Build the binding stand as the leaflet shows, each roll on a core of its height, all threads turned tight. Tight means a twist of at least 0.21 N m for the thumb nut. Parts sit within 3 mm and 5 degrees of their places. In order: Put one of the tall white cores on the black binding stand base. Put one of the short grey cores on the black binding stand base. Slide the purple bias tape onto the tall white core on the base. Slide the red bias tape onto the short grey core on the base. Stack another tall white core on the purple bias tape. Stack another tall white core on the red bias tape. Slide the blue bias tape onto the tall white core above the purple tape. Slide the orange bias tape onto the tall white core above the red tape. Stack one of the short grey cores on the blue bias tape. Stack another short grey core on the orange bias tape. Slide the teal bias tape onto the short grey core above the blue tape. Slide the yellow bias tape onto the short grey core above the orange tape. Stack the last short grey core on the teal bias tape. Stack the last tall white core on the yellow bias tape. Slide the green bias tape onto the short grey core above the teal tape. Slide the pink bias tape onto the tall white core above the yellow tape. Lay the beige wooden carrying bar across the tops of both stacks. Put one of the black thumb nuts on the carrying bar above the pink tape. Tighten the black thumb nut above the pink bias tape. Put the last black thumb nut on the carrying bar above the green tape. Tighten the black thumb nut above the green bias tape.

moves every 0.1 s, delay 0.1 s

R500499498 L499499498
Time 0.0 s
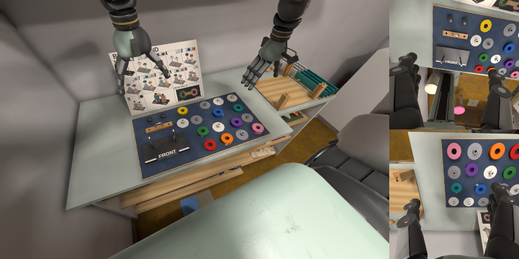C553 R567589380500600501410500457126t500425645i523574647m500574647r477574647e599502312 L460572351500600500590500543126t500576645i523426647m500426647r477426647e439497275 E474553

Li500498499r500498499
Li500490495r500490495
Li500486493r500486493
Li500481489r500481489
Li500485491r500485491
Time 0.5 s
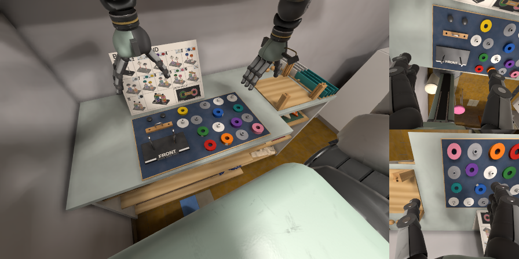C553 R567589380500600501410500457126t500425645i523574647m500574647r477574647e599502312 L460572351500600500590500544126t500576645i523415641m500426647r477415641e439497275 E474553

Li500488492r500488492
Li500491493r500491493
hold
hold
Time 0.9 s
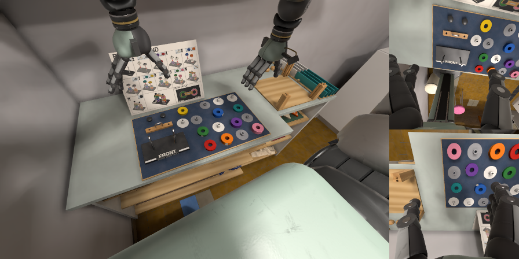C553 R567589380500600501410500457126t500425645i523574647m500574647r477574647e599502312 L460572351500600500590500544126t500576645i523400631m500426647r477400631e439497275 E474553

L496499498501499500500t500496500m500504500
L489497498503499501500t500493500m500508500
L478497497506498503500t500490500m500510500
L468498496509496505500t500490500m500510500
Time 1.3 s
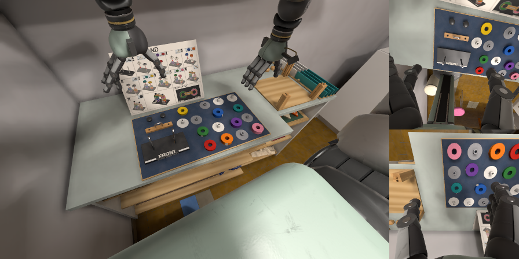C553 R567589380500600501410500457126t500425645i523574647m500574647r477574647e599502312 L456572351499600503590500545120t500570645i523398629m500432647r477398629e436496274 E474553

L461499496511494506500t500491500m500510500
L457499496512494506500t500492500m500510500
L459499497511494506500t500494500m500511500
R500499499 L463500497510495506500t500494499m500511500
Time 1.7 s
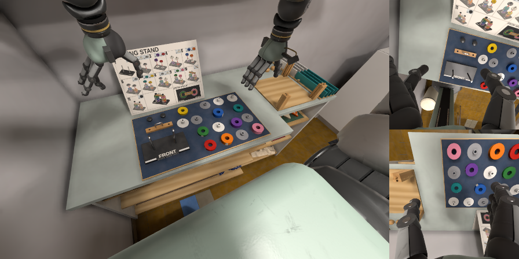C553 R568589380500600501410500457126t500425645i523574647m500574647r477574647e599502312 L437571350488597520585500553094t500559646i523398629m500447647r477398629e418492265 E474553

L471500497508496506500t500493499m500511500
L480499498506497504500t500492500m500511500
L490499498503498502500t500492500m500511500
L496499498t500491500m500510500
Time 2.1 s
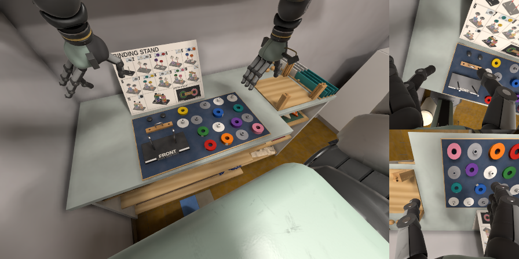C553 R568589380500600501410500457126t500425645i523574647m500574647r477574647e599502312 L428571350481594528582500557076t500552645i523398629m500459647r477398629e412491261 E474553

Lt500491500m500505500
Lt500491500m500504500
Lt500491500
L499500498t500491500
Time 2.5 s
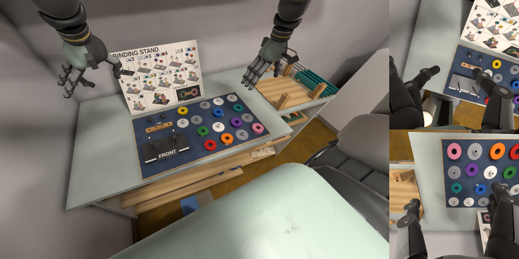C553 R568589380500600501410500457126t500425645i523574647m500574647r477574647e599502312 L427571350480594528582500557058t500541645i523398629m500466647r477398629e412491261 E474553

Lt500497499m500507498
L498499497m500501500
L498499497t500498500m500499500
Lt500497500
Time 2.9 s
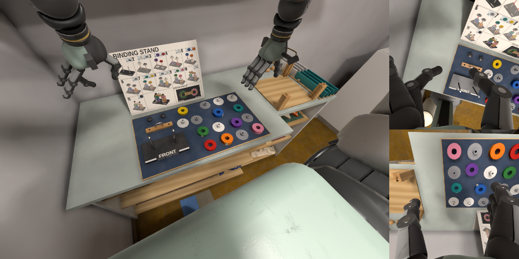C553 R568589380500600501410500457126t500425645i523574647m500574647r477574647e599502312 L427571350480594528582500557051t500538645i523398629m500469646r477398629e411491261 E474553

hold
hold
hold
B499495499
B498487499
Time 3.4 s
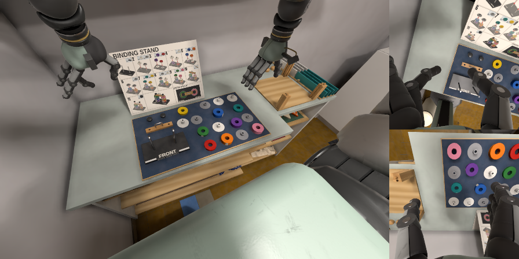C553 R568589380500600501410500457126t500425645i523574647m500574647r477574647e600502312 L427571350481594528582500557050t500535645i523398629m500468646r477398629e412491261 E474553

B497478498
B496469496
B494461495
B493454495
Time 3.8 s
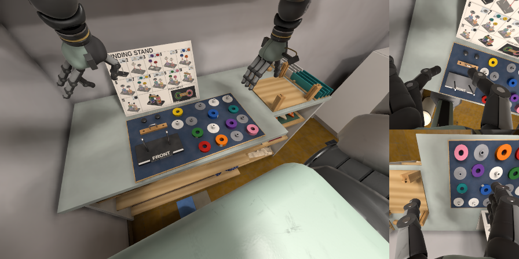C553 R568588380500600501410501457126t500425645i523574647m500574647r477574647e600502312 L427572350481594528582500557050t500535645i523398629m500468646r477398629e413491261 E474553

B493449495
B492444494
R499499499 B491440493
B491440493
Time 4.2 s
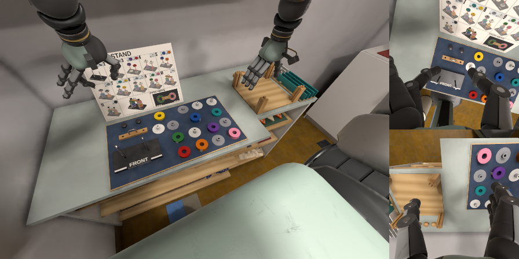C553 R568589380500600501410500457126t500425645i523574647m500574647r477574647e600502312 L427571350481594528582500557050t500535645i523398629m500468646r477398629e412491261 E474553

B491439493
B492439493
B492441493
B492445494
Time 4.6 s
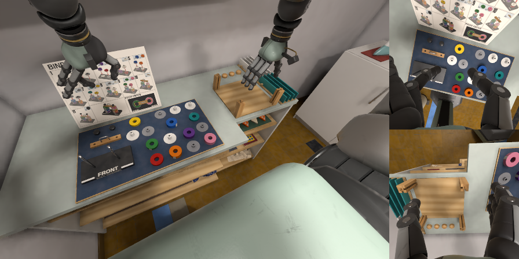C553 R567589380500600501410500457126t500425645i523574647m500574647r477574647e599502312 L427571350480594528582500557050t500535645i523398629m500468646r477398629e411491261 E474553

B493450495
B494456495
B494464495
B495472497
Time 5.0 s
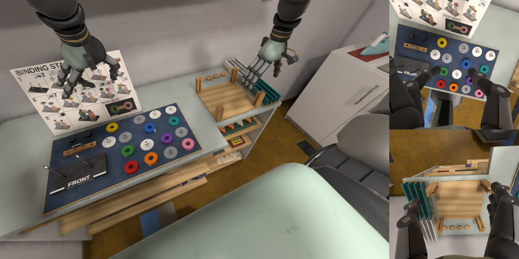C553 R567589380500600501410500457126t500425645i523574647m500574647r477574647e598502312 L426571350480594528582500557050t500535645i523398629m500468646r477398629e410491260 E474553

B497480498
B499489499
hold
hold
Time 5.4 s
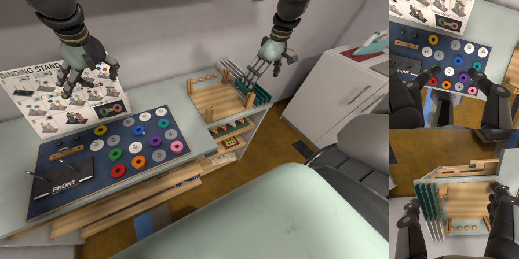C553 R567589380500600501410500457126t500425645i523574647m500574647r477574647e598501312 L426571350480594528582500557050t500535645i523398629m500468646r477398629e410491260 E474553

hold
hold
hold
hold
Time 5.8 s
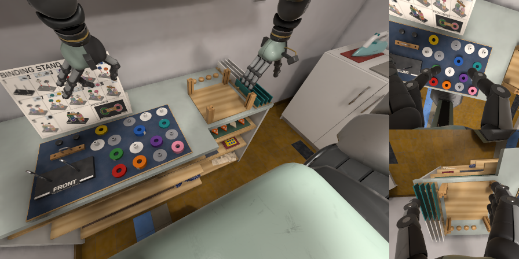C553 R568589380500600501410500457126t500425645i523574647m500574647r477574647e599502312 L427571350481594528582500557050t500535645i523398629m500468646r477398629e412491261 E474553

hold
hold
E501500
E516499
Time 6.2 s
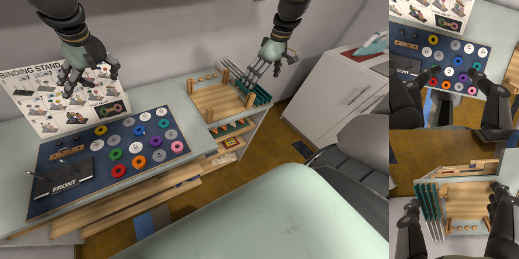C553 R567589380500600501410500457126t500425645i523574647m500574647r477574647e599502312 L427571350480594528582500557050t500535645i523398629m500468646r477398629e411491261 E474553

E545496
E579494
E604492
E612491
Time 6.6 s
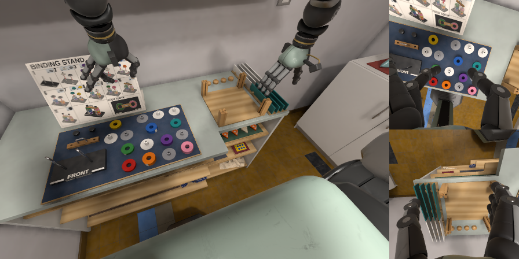C553 R590589368500600501404500471126t500425645i523574647m500574647r477574647e610502296 L446572360485594531590500544050t500535645i523398629m500468646r477398629e417492274 E483552

E600492
E570494
hold
hold
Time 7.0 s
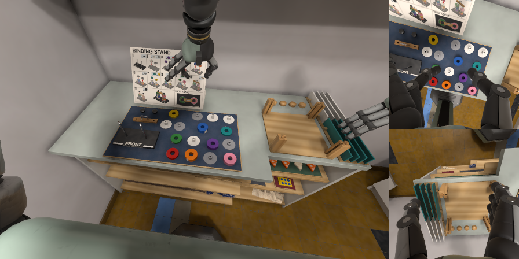C551 R640590316500600501401500515126t500425645i523574647m500574647r477574647e628503242 L506572370499594534600500501050t500535645i523398629m500468646r477398629e444492305 E508550

L499499499
R499499499
hold
hold
L498501499
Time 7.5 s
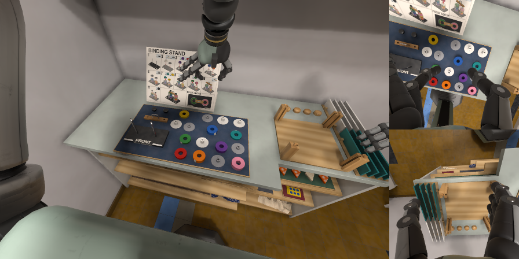C550 R644590308500600501402500520126t500425645i523574647m500574647r477574647e628503235 L514572369501594534600500496050t500535645i523398629m500468646r477398629e448492308 E512550

L494507500t500496500m500504500
L488516502t500495500
L480527504500499500500t500498500m500501500
L474536506t500493499i500502501m500511498r500502501
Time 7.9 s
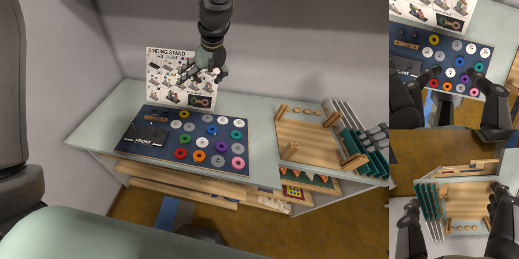C550 R644590308500600501402500520126t500425645i523574647m500574647r477574647e628503235 L511578370501594534600500496044t500532645i523398629m500470646r477398629e445494309 E512550

L473540506500499500500t500499500i500499500m500501500r500499500
L473540506t500495499i500499500m500506499r500499500
L473540506500499499500t500500501m500497501
L472540506500498499500
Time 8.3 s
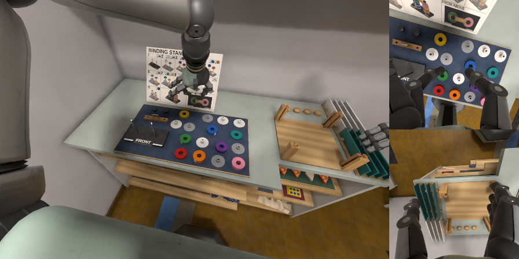C550 R644590308500600501402500520126t500425645i523574647m500574647r477574647e628503235 L499595373500594534600500498036t500529644i523397629m500475646r477397629e437501315 E512550

L472541506
L473540506501499500500t500501500i500499499r500499498e482527513
L473540506501499500500i500498498m500499500e481531513
L473540506500499500500r500497497e478537513
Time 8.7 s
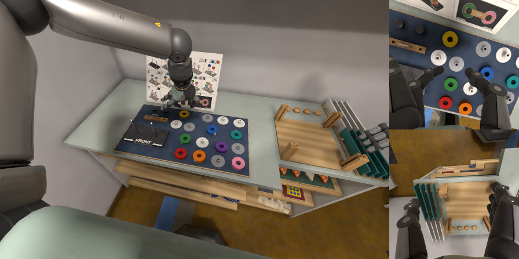C550 R644590308500600501402500520126t500425645i523574647m500574647r477574647e628503235 L486616377500594534600500500039t500530645i523399631m500473647r477400632e426515322 E512550

L474538506500499500500e476541512
L476533505e481535508
L482525503500499500500
L489516502
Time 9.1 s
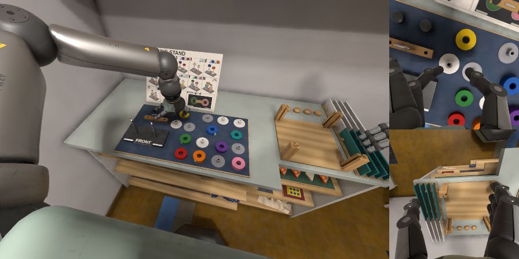C550 R644590308500600501402500520126t500425645i523574647m500574647r477574647e629503235 L477630379499594534600500501040t500530645i523399631m500472647r477400631e419527324 E512550

L495507500i500497497
hold
L499499499
hold
L499499500
hold
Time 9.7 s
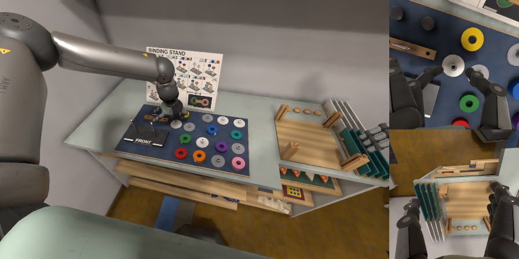C550 R644590308500600501402500520126t500425645i523574647m500574647r477574647e628503235 L475633379499594534600500502040t500530645i523399631m500472647r477400631e417530325 E512550

L499502499t500496500i500498498m500503500r500498498
L499506499t500494500m500505500e499509502
L498511500m500505500e497515503
L497516500t500494500m500505500e498518504
L498515500t500494500m500505500
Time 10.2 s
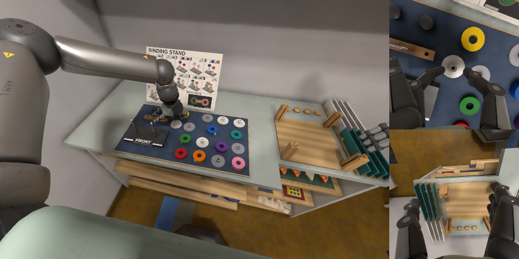C550 R644590308500600501402500520126t500425645i523574647m500574647r477574647e628503235 L475637379499594534600500502031t500525645i523400632m500477647r477400632e416535326 E512550

L499511499t500494500m500505500
L499507499t500494500m500505500
L499503499t500494500m500505500
L499502499t500495500m500505500
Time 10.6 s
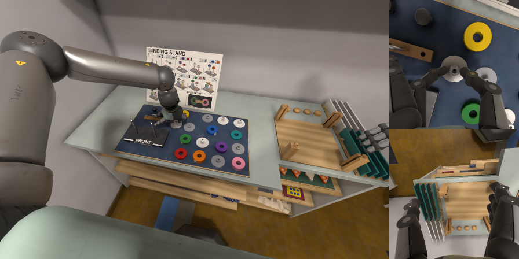C550 R644590308500600501402500520126t500425645i523574647m500574647r477574647e628503235 L475641379499594534600500502020t500519645i523400632m500482647r477401632e416537327 E512550

Lt500494500m500505500
L499501499t500497498i500498498m500505498
Lt500494497i500501500m500510496r500500499
Lt500490495i500504503m500516492r500503503
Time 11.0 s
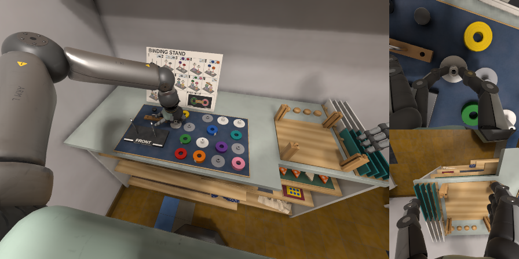C550 R644590308500600501402500520126t500425645i523574647m500574647r477574647e628503235 L475642380499594534600500502014t500516646i523400632m500484647r477401632e416538327 E512550

Li500505504m500516493r500505504
L499495499t500489496i500504503r500505504
L498486498i500503502r500505504
L492475496501496500500i500502501r500505503
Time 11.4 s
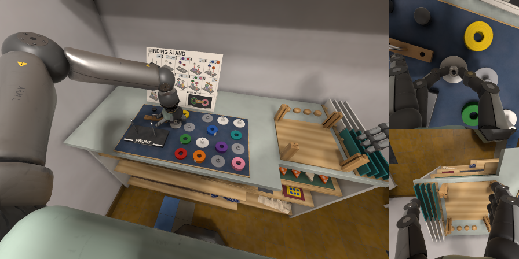C550 R644590308500600501402500520126t500425645i523574647m500574647r477574647e628503235 L475641379499594534600500502012t500515645i523409639m500485646r477407637e416536326 E512550

L483467493501489500500
L476465489500482499500i500499499r500503502
L470466487500475500500r500505503e491478490
L467468486499471500500e495477490
